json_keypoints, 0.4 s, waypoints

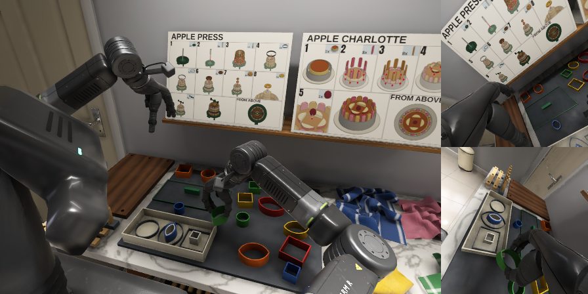R 485 -40 968, -3 -9 -100, 33 94 -10, 36, tips 15 21 124, 24 72 126, 6 72 125, -10 41 57, -22 41 52. L 554 152 1205, 0 0 -100, -100 0 0, 96, tips 15 12 123, 23 -106 124, 6 -106 125, -10 -40 66, -21 -39 60. Base. Camera -76 -231 1505, 83 27 -48, 30 -95 -2
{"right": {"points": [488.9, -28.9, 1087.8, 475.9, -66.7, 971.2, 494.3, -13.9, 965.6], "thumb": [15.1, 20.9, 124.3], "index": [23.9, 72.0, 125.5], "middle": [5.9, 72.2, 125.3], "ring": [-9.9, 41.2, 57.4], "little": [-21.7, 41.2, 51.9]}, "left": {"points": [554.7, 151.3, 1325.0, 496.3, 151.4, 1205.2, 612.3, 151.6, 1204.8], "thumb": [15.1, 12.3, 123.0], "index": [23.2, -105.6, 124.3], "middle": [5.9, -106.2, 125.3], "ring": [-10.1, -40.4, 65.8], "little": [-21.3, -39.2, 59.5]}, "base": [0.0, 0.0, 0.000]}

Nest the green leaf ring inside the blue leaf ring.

{"right": {"points": [454.1, 72.4, 1082.8, 449.0, 32.7, 967.7, 454.0, 73.6, 961.0], "thumb": [16.2, 37.8, 121.1], "index": [22.6, 63.6, 124.2], "middle": [5.8, 63.6, 122.9], "ring": [-9.9, 42.2, 56.5], "little": [-21.3, 41.2, 51.8]}, "left": {"points": [554.6, 152.0, 1325.1, 496.2, 151.8, 1205.3, 612.2, 152.0, 1204.9], "thumb": [15.1, 12.0, 123.1], "index": [23.1, -105.7, 124.2], "ring": [-10.4, -40.6, 66.1], "little": [-21.0, -39.3, 59.5]}, "base": [-0.1, -0.1, 0.000]}
